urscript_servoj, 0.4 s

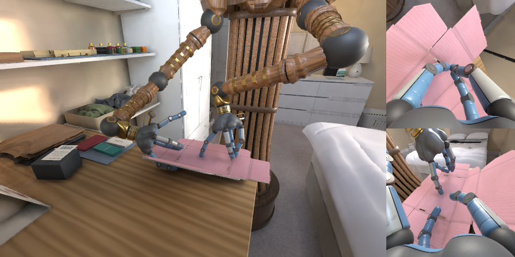R joints 51 46 -75 61 112 -101 35, 616 -206 848, -37 86 -35, 69 1 -73, 195, tips 0 -149 154, 10 0 179, 0 87 179, -52 0 179. L joints 10 76 -120 110 53 -93 26, 521 3 804, 32 33 -89, -14 94 30, 130, tips 0 9 179, 13 0 181, 1 -140 160, -13 0 181. Torso joints 379. Base. Camera 1193 99 1235, -84 -35 -42, -38 92 -1
servoj([0.8961, 0.8020, -1.3130, 1.0609, 1.9493, -1.7596, 0.6115]) # right
rq_move(0) # right
set_thumb([0.000, -0.149, 0.154]) # right
set_index([0.010, 0.000, 0.179]) # right
set_middle([0.000, 0.087, 0.179]) # right
set_ring([-0.052, 0.000, 0.179]) # right
servoj([0.1776, 1.3181, -2.0893, 1.9152, 0.9197, -1.6301, 0.4486]) # left
rq_move(86) # left
set_thumb([0.000, 0.009, 0.179]) # left
set_index([0.013, 0.000, 0.181]) # left
set_middle([0.001, -0.140, 0.160]) # left
set_ring([-0.013, 0.000, 0.181]) # left
set_torso([0.379])
set_base([0.000, 0.000, 0.0000])

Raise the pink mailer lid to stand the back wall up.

servoj([1.1227, 0.6949, -1.3649, 1.3596, 1.7883, -1.6721, 0.4844]) # right
set_thumb([0.000, -0.151, 0.152]) # right
set_middle([0.000, 0.087, 0.178]) # right
set_ring([-0.053, 0.000, 0.179]) # right
servoj([0.1265, 1.3085, -2.1013, 1.8521, 0.9658, -1.6756, 0.4189]) # left
rq_move(105) # left
set_index([0.010, 0.000, 0.179]) # left
set_middle([0.006, -0.127, 0.170]) # left
set_ring([-0.010, 0.000, 0.179]) # left
set_base([0.000, 0.000, 0.0005])
